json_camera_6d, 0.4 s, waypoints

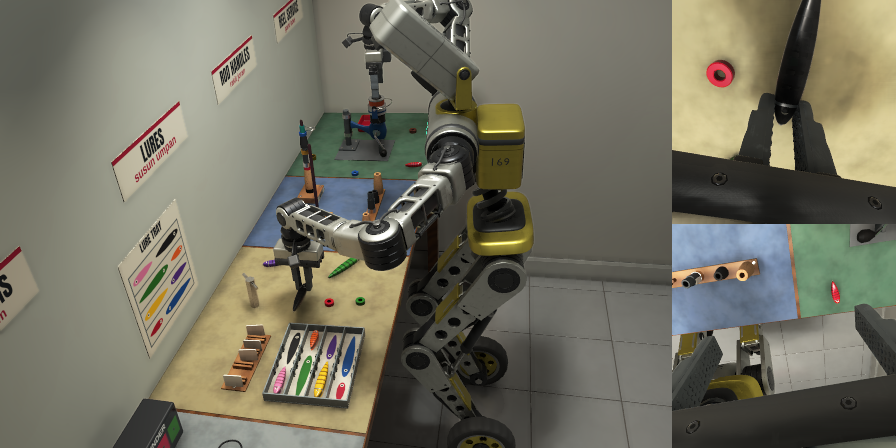R 124 -412 1929, 10 84 54, 16 -55 82, 110. L -79 151 1597, 10 84 54, -96 -6 27, 17. Base. Camera 1033, -10 -84 -54
{"right": {"position": [0.124, -0.412, 1.929], "rotation": [-0.983, -0.004, 0.182, 0.155, -0.546, 0.823], "gripper": 0.110}, "left": {"position": [-0.079, 0.151, 1.597], "rotation": [-0.255, 0.543, -0.800, -0.962, -0.057, 0.268], "gripper": 0.017}, "base": [0.000, 0.000, 0.000]}

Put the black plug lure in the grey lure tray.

{"right": {"position": [0.124, -0.412, 1.928], "rotation": [-0.983, -0.005, 0.182, 0.155, -0.546, 0.823], "gripper": 0.110}, "left": {"position": [-0.092, 0.188, 1.514], "rotation": [-0.216, 0.547, -0.808, -0.971, -0.037, 0.234], "gripper": 0.011}, "base": [0.000, 0.000, 0.000]}
